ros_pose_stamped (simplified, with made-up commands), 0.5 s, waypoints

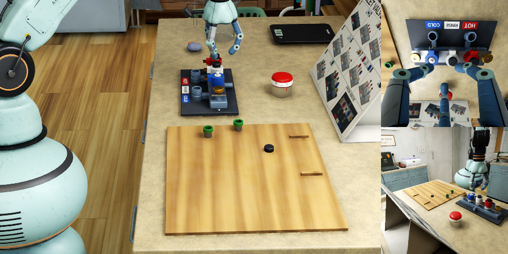R 342 -502 1007, 1 -1 -100, 88 -48 1, 48, tips 0 -32 146, 28 16 146, -28 16 147. Base. Camera -1283 -414 1697, 87 0 -50, -1 -100 -2
pose: {position: {x: 0.3420, y: -0.5025, z: 1.0070}, orientation: {x: 0.861, y: 0.509, z: 0.002, w: 0.006}}
gripper: {position: 0.0481}
thumb: {thumb_x: 0.0000, thumb_y: -0.0325, thumb_z: 0.1464}
index: {index_x: 0.0276, index_y: 0.0158, index_z: 0.1464}
middle: {middle_x: -0.0276, middle_y: 0.0158, middle_z: 0.1467}
base: {forward: 0.0000, left: 0.0000, turn_left: 0.000}

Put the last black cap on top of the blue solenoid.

pose: {position: {x: 0.1514, y: -0.5668, z: 0.9881}, orientation: {x: 0.863, y: 0.505, z: -0.001, w: 0.002}}
gripper: {position: 0.0486}
thumb: {thumb_x: 0.0000, thumb_y: -0.0324, thumb_z: 0.1464}
index: {index_x: 0.0283, index_y: 0.0158, index_z: 0.1469}
middle: {middle_x: -0.0279, middle_y: 0.0161, middle_z: 0.1468}
base: {forward: -0.0001, left: -0.0001, turn_left: 0.000}
